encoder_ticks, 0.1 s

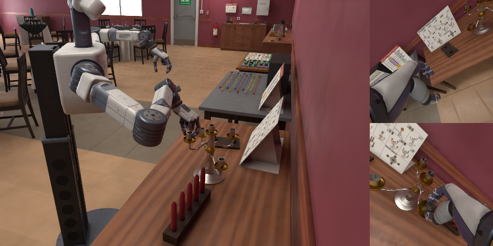R joints 65 50 -75 130 38 -105 100, 473 -208 234, 1 0 -100, 87 -50 1, 22, tips 14 27 124, 24 64 125, 6 64 125, -10 43 56, -22 41 51. L joints 38 105 -32 120 106 -54 -4, 429 400 373, 0 0 -100, -91 42 0, 55, tips 15 -12 125, 24 -82 125, 6 -82 126, -10 -40 66, -21 -39 59. Torso joints 721. Base. Camera 223 -1291 769, 19 90 -40, 98 -20 2
2785,2621,1195,3529,2476,852,3184,22,14,27,124,24,64,125,6,64,125,-10,43,56,-22,41,51,2485,3238,1683,3413,3255,1438,1997,55,15,-12,125,24,-82,125,6,-82,126,-10,-40,66,-21,-39,59,721,0,0,2048

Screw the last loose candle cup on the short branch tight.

2786,2618,1197,3526,2482,847,3184,7,18,37,122,23,60,124,6,61,124,-10,43,56,-21,41,51,2485,3238,1683,3412,3255,1438,1997,55,15,-12,125,24,-82,125,6,-82,126,-10,-40,66,-22,-39,59,721,0,0,2048
